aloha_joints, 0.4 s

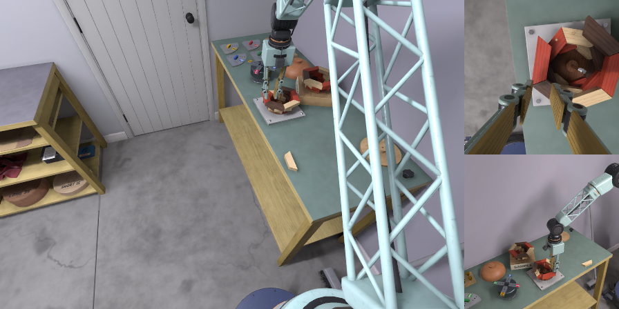R joints -7 54 76 0 49 -3, 965 108 141, 1 0 -100, 17 -99 0, 34. Torso joints 222. Base. Camera 55 217 795, 62 6 -79, 9 -100 0
[-0.116, 0.939, 1.334, -0.002, 0.863, -0.054, 0.19, 0.222, 0.000, 0.000, 0.000]

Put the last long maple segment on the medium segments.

[-0.090, 0.805, 1.660, -0.001, 0.678, -0.112, 0.23, 0.222, 0.000, 0.000, 0.000]
